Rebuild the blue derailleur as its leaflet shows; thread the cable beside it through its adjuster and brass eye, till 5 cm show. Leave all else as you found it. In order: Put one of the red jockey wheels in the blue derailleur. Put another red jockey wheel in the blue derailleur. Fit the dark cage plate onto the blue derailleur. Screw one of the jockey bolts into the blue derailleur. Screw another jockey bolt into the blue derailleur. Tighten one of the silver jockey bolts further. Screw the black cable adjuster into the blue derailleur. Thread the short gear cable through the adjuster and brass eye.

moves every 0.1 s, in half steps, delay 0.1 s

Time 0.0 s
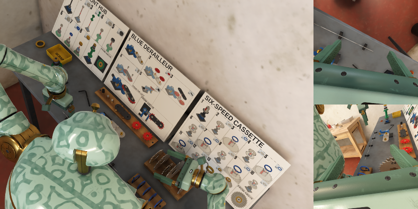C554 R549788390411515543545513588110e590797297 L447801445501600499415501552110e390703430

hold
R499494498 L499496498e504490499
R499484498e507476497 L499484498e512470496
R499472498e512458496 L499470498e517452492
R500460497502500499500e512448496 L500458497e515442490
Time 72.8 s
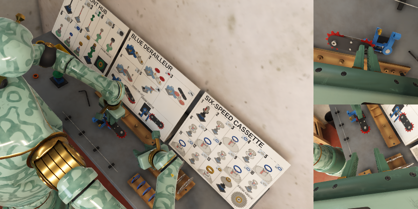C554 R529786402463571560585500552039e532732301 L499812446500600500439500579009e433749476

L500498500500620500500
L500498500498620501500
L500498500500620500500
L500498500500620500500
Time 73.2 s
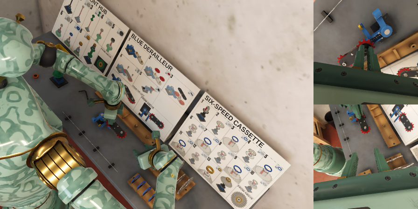C554 R528786402463571560585500552039e532732301 L499812446500600500523500597009e433749476

L500498500500622500500
L500498500500622500500
L500498500501620502500
L500498500501620502500
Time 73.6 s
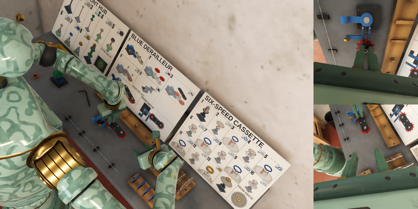C554 R528786402463571560585500552039e532732301 L499812446500600500590500543009e433748476

L500498500500620500500
L500498500500620500500
L500498500500620500500
L500498500500620500500
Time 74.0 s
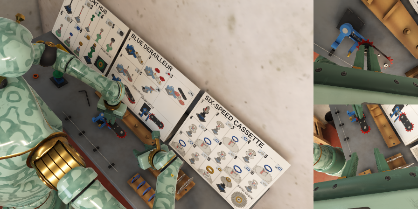C554 R528786402463571560585500552039e532732301 L499812446500600500590500457009e433748476

L500498500500622500500
L500498500498622501500
L500498500498620501500
L500498500500620500500
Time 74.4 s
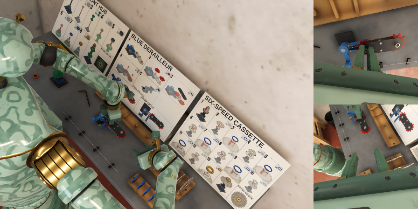C554 R528786402463571560585500552039e532732301 L499812446500600500523500403009e433748477

L500498500500620500500
L500498500500620500500
L499498498500612500500
L500496500500572500500
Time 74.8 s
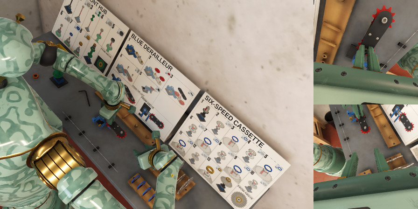C554 R528786402463571560585500552039e532732301 L499812446500600500439500421009e434748477

hold
hold
hold
hold
L500496500500450500510
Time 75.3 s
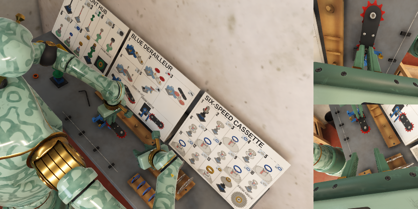C554 R529786402463571560585500552039e532732301 L499812446500600500424500435009e434748477

L500496500500400500507
L499500498500380500500
L499502498502380499500
L497500500502380499500e496508498
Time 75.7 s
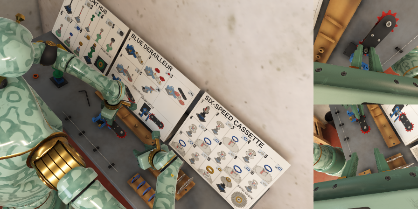C554 R529786402463571560585500552039e532732301 L499812446500600500461500408016e434747477

L497500500500380500500
L498500501500378500500
L500498500502378499500
L500498500502378499500
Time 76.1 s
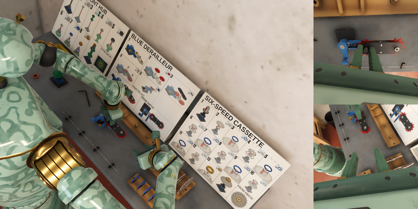C554 R528786402463571560585500552039e532732301 L499812446500600500557500418016e433748477

L500500500500378500500
L500500500499378498500
L499498498502380499500
L499498498500380500500
